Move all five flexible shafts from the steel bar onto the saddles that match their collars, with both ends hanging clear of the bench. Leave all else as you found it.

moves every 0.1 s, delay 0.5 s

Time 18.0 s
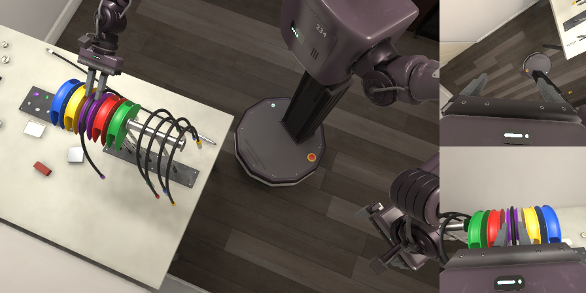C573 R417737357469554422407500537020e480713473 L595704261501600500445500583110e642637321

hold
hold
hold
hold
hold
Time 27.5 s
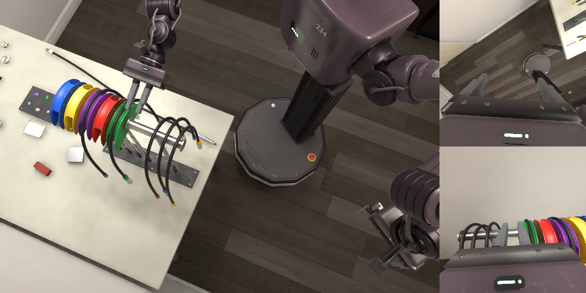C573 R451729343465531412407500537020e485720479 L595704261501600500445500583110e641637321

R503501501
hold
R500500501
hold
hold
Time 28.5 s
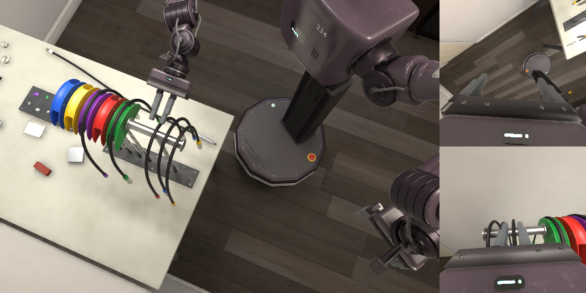C573 R465730337465534413407500537020e483722473 L595704261501600500445500583110e641637321

R501506501
R501502501
hold
hold
R501499502500500500480
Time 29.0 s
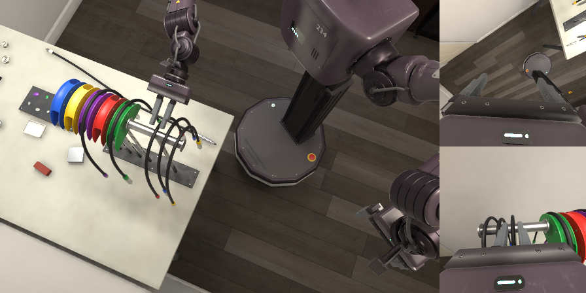C573 R464737336465534413407500537020e484725473 L595704261501600500445500583110e641637321

hold
hold
hold
hold
hold
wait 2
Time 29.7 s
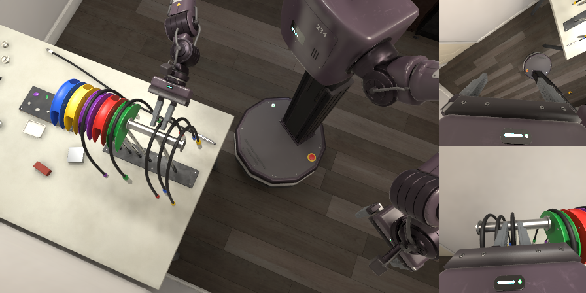C573 R464739335465534413407500537020e484726473 L595704261501600500445500583110e641637321

hold
hold
R500499502
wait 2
R499488502
R499475503
R500461503
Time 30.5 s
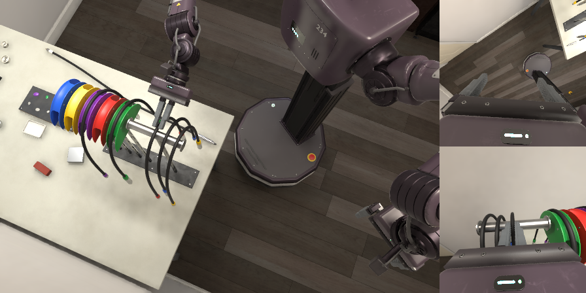C573 R464739335465534413407500537008e484726473 L595704261501600500445500583110e641637321

R500452503e490482490
R500447503e488477487
R500444503
R498444504
R497444504
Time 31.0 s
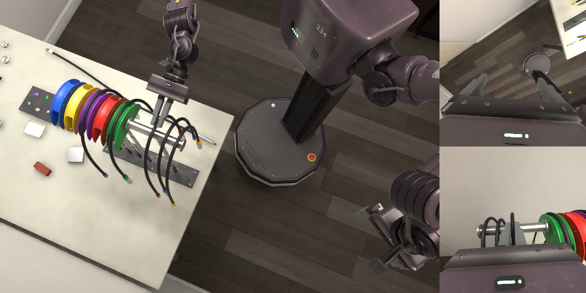C573 R463734336465534413407500537008e483724473 L595704261501600500445500583110e641637321

R496444505
R495444506e493470484
R492445507
R489446508
R486447509
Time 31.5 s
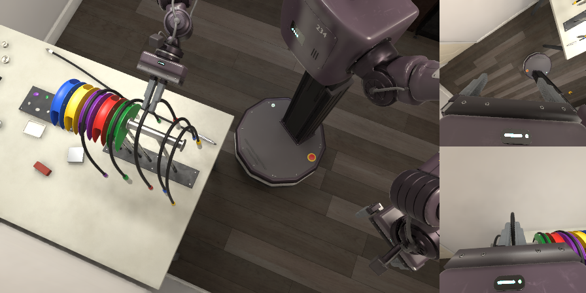C573 R463706337465534413407500537008e477713466 L595704261501600500445500583110e641637321

R483448511
R480449511e502468492
R478449512e505463497
R477452513e506466495
R476456513e508468496
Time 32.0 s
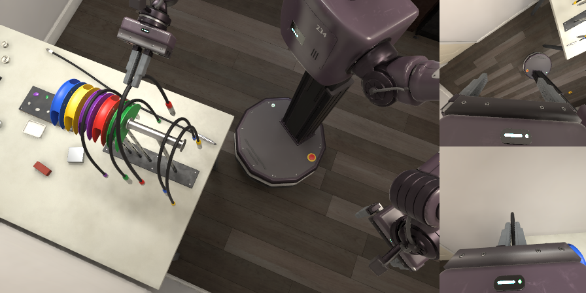C573 R458676339465534413407500537008e474697457 L595704261501600500445500583110e641637321

R476468513e508473500
R476481514
R476498513
R477514511
R481533510
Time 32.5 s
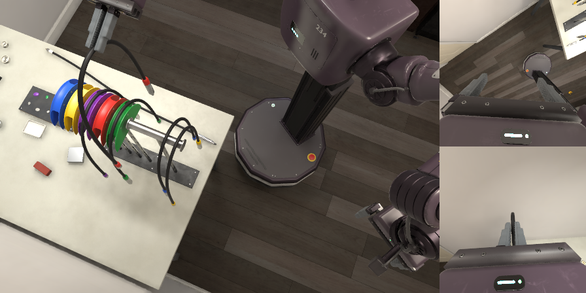C573 R447648344465535413407500537008e476679453 L595704261501600500445500583110e642637321

R487546508
R491552507
R494552505
R497552504501500499500
R499553503502500499500
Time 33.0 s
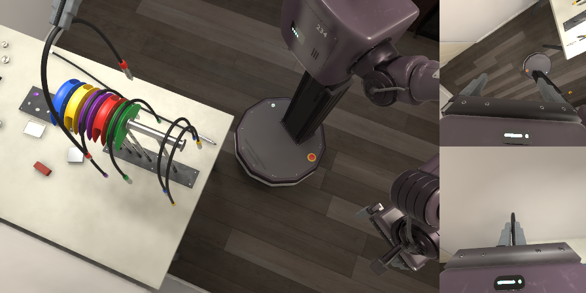C573 R433642350465534413407500537008e478673455 L595704261501600500445500583110e642637321

R500553501503499499500
R500553501503499499500
R501553501503500499500
R501553501503500499500
R501553502502500499500
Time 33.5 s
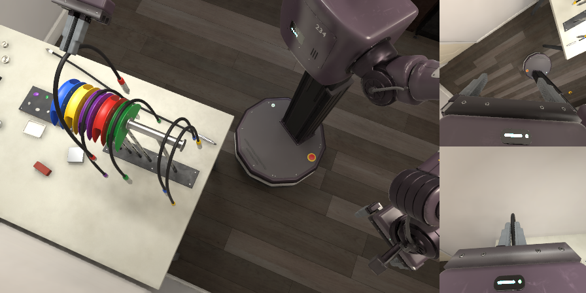C573 R427671352465535413407500538008e476692466 L594704261501600500445500583110e642637321

R502554501502500499500
R501553500503500499500e504514504
R500551499503500499500e503513501
R500544499503500498500e501511497
R501535499503500498500
